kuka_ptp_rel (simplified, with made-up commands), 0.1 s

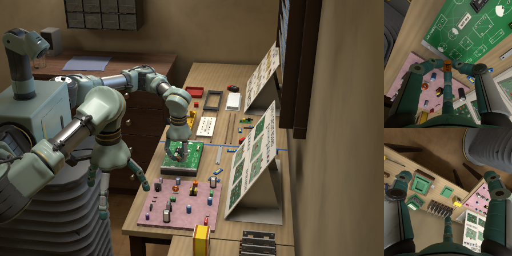R joints 118 60 -84 112 -123 146 89, 386 -319 318, 0 0 -100, 0 100 0, 142, tips 0 -82 147, 71 41 147, -71 41 147. L joints 78 56 -81 114 -134 114 88, 443 293 65, -1 2 -100, 35 94 1, 15, tips 0 15 146, 15 -8 146, -12 -8 145. Torso joints 297. Base. Camera 708 -1236 984, -12 88 -46, 99 14 0

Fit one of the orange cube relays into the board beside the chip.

L: PTP_REL {A1 0.40, A2 3.94, A3 -1.05, A4 0.37, A5 0.67, A6 -1.65, A7 -8.92}
L: GRIP(0.2)
L: SET_index({index_x -1.3, index_y 0.6, index_z -0.7})
L: SET_middle({middle_x -1.2, middle_y -0.8, middle_z 1.7})
